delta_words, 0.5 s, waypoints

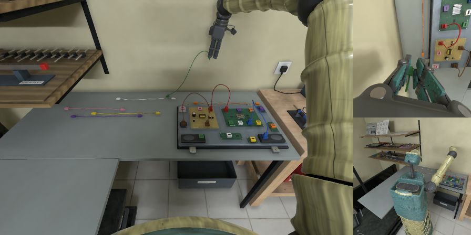R 207 325 890, -10 99 5, -36 1 -93, 15. Base. Head -12 42. Camera 1493, 0 67 74, 100 0 0

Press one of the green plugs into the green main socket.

R right 141 down 101 near 25 tipaway 11 cw 27 tipleft 16 close 15 B500500500
